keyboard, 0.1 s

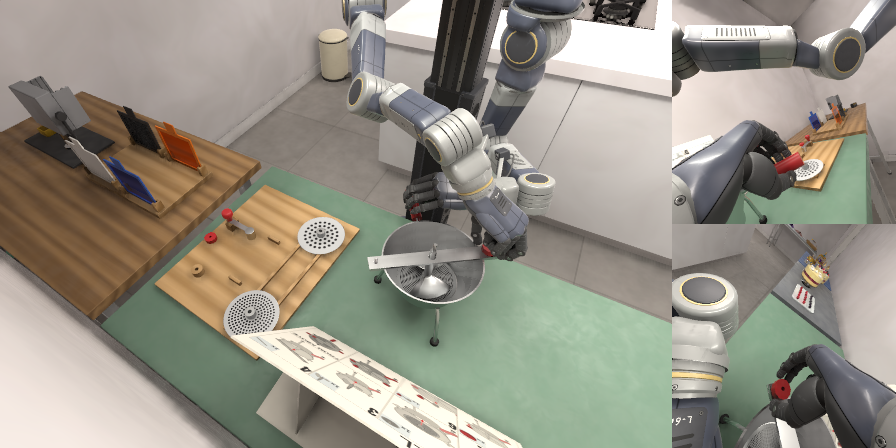R 261 538 396, 0 100 0, 81 0 -59, 31, tips 15 24 124, 24 70 126, 7 70 125, -10 40 62, -22 39 57. L 144 567 554, -71 66 25, 70 70 11, 18, tips 15 -31 124, 21 -63 125, 4 -63 125, -12 -62 122, -28 -61 109. Base. Camera 710, -4 76 65, 100 5 0

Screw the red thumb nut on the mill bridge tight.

R> x1 L> x15
